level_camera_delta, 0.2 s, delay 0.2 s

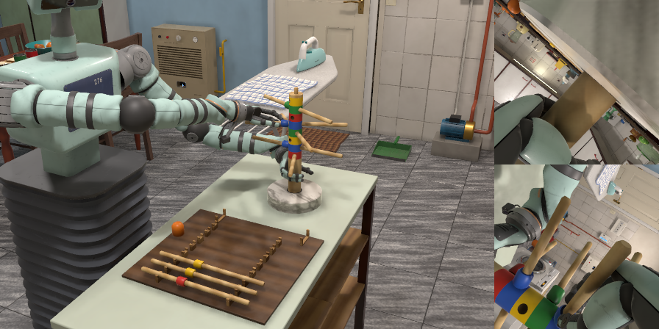R 78 581 1522, 93 30 -20, 21 1 98, 13, tips 12 27 104, 18 52 106, 3 52 105. L 158 740 1491, 75 0 -66, 66 0 75, 36, tips 13 -15 104, 18 -64 105, 4 -63 105. Base. Camera 1657, -1 42 91, 100 2 0

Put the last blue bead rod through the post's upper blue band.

R499500500500500500506t500495500i500505500m500504500 L500500500500500500501t500500500i500500500m500500500
